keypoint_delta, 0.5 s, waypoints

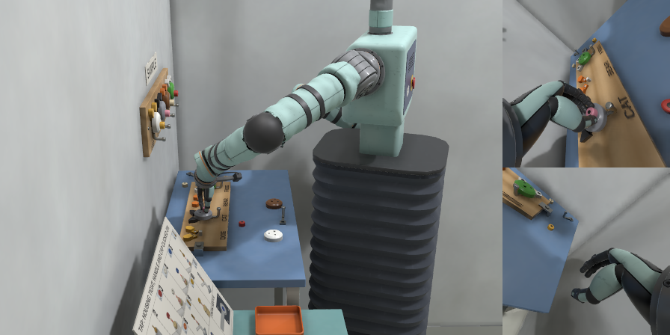R 78 704 1999, 0 100 0, -94 0 33, 31, tips 12 17 104, 20 61 105, 5 61 105. L -137 749 1581, -1 100 0, 35 0 -94, 10, tips 11 -29 104, 20 -51 104, 6 -52 104. Base. Camera 1639, 0 37 93, 100 1 0

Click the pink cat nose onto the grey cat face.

R497500500501501499501501499t500499500i500500500m500500500 L500501499498500510506500491t504472487i498514494m499514493 B500500500
